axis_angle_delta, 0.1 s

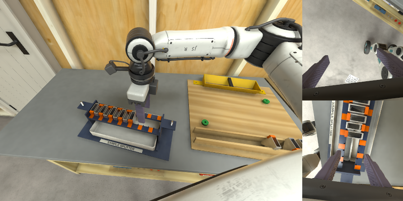R 418 -80 158, 1 0 -100, 86 -51 1, 62. L 180 450 235, 0 0 -100, 29 -96 0, 128. Base. Head -17 48. Camera 145 -23 541, 63 -20 -75, -30 -96 0

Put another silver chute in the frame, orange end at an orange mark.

right position: -2.4 -4.9 -0.2; rotation: -0.48 0.83 0.29 0.3; gripper: 6.8
left position: 0.0 0.0 0.0; rotation: 0.98 -0.21 0.02 0.1
base: 0.0 0.0 0.0
head: 0.1 0.0
